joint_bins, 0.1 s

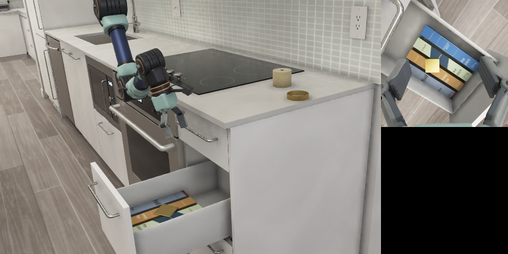R joints -5 29 96 13 -111 -37, 522 90 878, 21 22 -95, 73 -68 0, 88. Torso joints 208. Base. Camera 1676 -208 1347, -90 27 -36, 31 95 -7

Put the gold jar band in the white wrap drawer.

123 135 127 129 125 135 234 128 128 128 128
